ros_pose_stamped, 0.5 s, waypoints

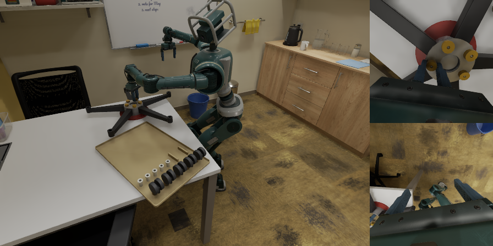R 368 -401 232, 1 0 -100, -70 -72 -1, 110. L 536 65 85, 0 0 -100, 33 94 0, 25. Base. Camera 84 1297 733, 8 -83 -56, -100 -9 -1
right_pose: {position: {x: 0.3680, y: -0.4009, z: 0.2322}, orientation: {x: -0.927, y: 0.376, z: -0.005, w: 0.001}}
right_gripper: {position: 0.1100}
left_pose: {position: {x: 0.5363, y: 0.0654, z: 0.0854}, orientation: {x: 0.169, y: 0.986, z: 0.002, w: 0.000}}
left_gripper: {position: 0.0250}
base: {forward: 0.0000, left: 0.0000, turn_left: 0.000}

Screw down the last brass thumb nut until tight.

right_pose: {position: {x: 0.3679, y: -0.4010, z: 0.2321}, orientation: {x: -0.929, y: 0.369, z: -0.004, w: 0.001}}
left_pose: {position: {x: 0.5363, y: 0.0651, z: 0.0859}, orientation: {x: -0.409, y: 0.912, z: 0.001, w: -0.001}}
left_gripper: {position: 0.0400}
base: {forward: -0.0002, left: 0.0002, turn_left: 0.000}
